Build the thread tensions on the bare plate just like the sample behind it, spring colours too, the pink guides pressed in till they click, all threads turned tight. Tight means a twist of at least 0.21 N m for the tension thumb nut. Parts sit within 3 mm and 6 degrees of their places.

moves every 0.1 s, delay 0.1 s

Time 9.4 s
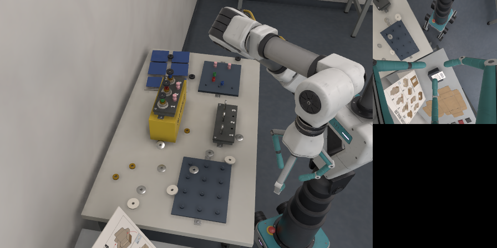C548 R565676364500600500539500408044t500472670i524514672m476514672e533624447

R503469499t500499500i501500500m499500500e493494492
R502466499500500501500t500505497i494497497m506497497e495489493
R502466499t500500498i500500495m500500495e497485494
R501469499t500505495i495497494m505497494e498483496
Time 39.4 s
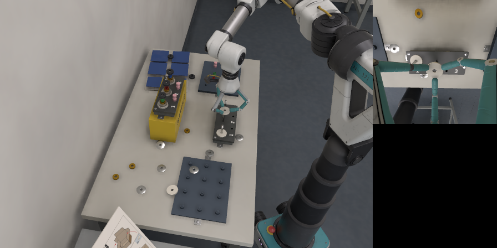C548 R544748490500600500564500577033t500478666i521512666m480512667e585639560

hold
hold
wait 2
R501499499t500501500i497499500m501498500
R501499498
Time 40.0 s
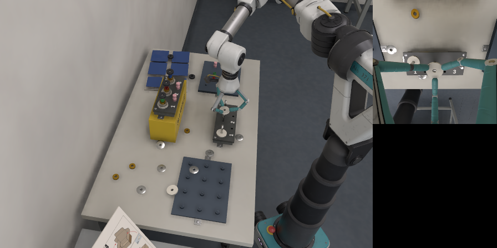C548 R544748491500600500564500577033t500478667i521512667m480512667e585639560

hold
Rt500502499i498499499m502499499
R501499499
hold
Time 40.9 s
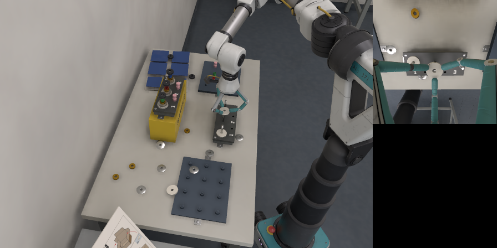C548 R544750491500600500564500577033t500478667i520512667m479511667e584640560

R501524500
R502531499
R502532499
R501528499t500502500i498499499m503499499
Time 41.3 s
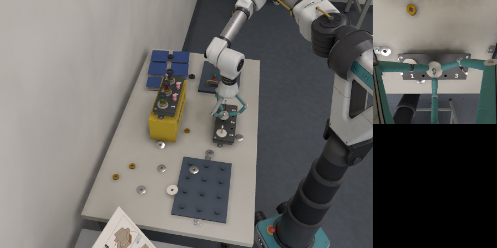C548 R544758491500600500564500577032t500479666i520511667m480511667e580642558

R501518499i497498499
Rm504498499
hold
hold
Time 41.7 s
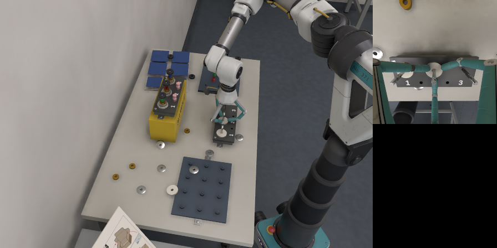C548 R544764491500600500564500577030t500482665i520511667m480511667e577643558

hold
Rt500497501i499499499m502500499
Rt500493502i502501500m498502500
Rt500490503i505503501m495503501
Rt500490503
Rt500490503
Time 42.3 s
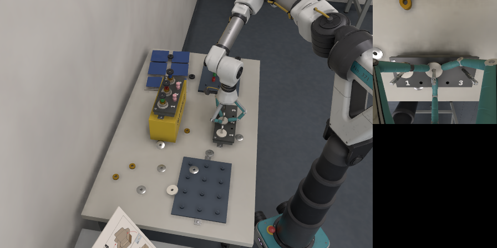C548 R544764491500600500564500577038t500478665i523513667m477513667e578643558

hold
Rt500499500
R501496499t500502500
R500483497
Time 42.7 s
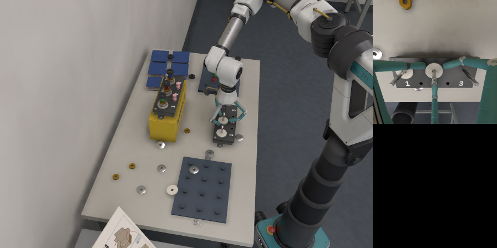C548 R544764491500600500564500577045t500470668i525514668m476514668e577643557

R497469492
R489460480500499499500
R480460466500498499500
R471469453500496498500e457509481
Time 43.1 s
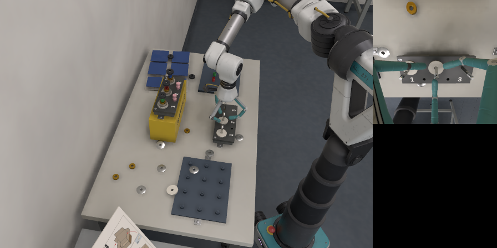C548 R542755488500600500564500577044t500471668i525514668m476514668e576642557

R465479444500496498500e443510472
R462491439500495498500
R461500438500495498500
R461505437499495498500
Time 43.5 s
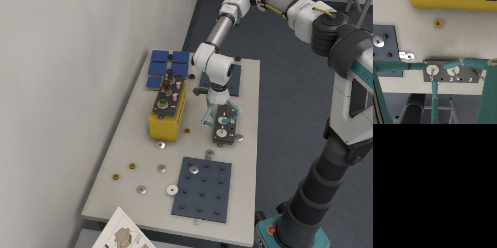C548 R531749471502600500560499580044t500471668i525514668m476514668e556646546

R462508437499496499500
R462509437499496499500e449511448
R462509437499496499500e453511445
R461509437499495499500
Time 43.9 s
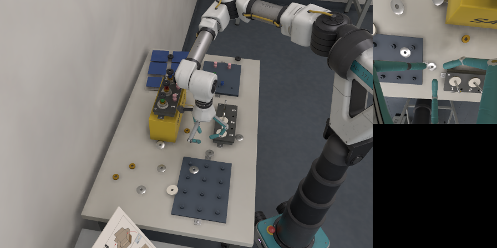C548 R516753449505600500556497583044t500471668i525514668m476514668e538650529

R461509437499495499500
R462509437499495499500
R462509438499496499500
R462509438499496499500
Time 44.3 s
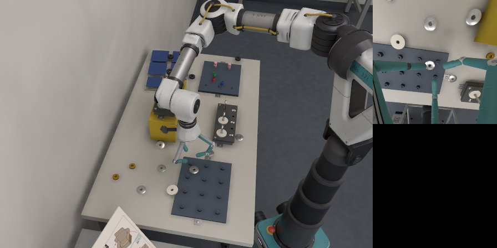C548 R503756429508600499551497586044t500471668i525514668m476514668e526655509

R463510440499496499500
R470514450499496500500
R478517463
R488514479499498501500
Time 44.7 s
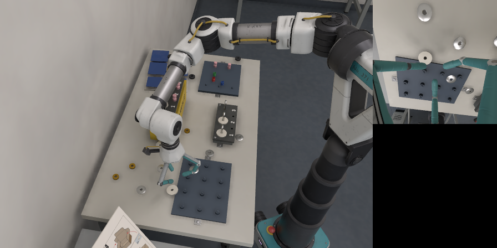C548 R493760414510600499548496588044t500471668i525514668m476514668e520660490

hold
hold
hold
hold
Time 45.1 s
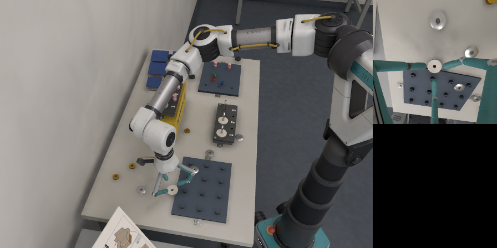C548 R491763410509600499547497588044t500471668i525514668m476514668e520661488

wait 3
R501499500
hold
hold
R501499500501510496500
R501499500501520493500
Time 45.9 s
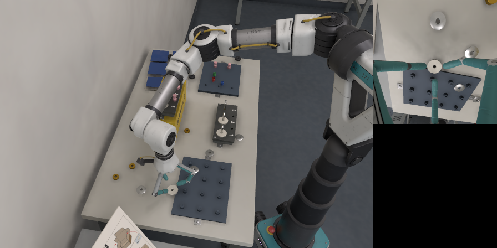C548 R491763410509600498548497588044t500471668i525514668m476514668e520661488

R501499499502528490500
R500500499502529490500
R501499499502521492500
hold
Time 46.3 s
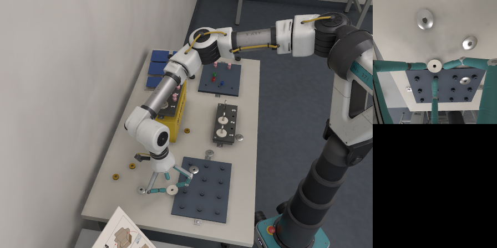C548 R491763410519598496571489570044t500471668i525514668m476514668e520664486

hold
hold
hold
R502508499500500501500
R504517498500500502500
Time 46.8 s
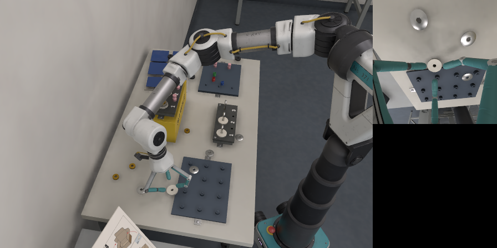C548 R492763410521598496573487567044t500471668i525514668m476514668e521664486

R505522498
R505519498
R504512499
R503506499
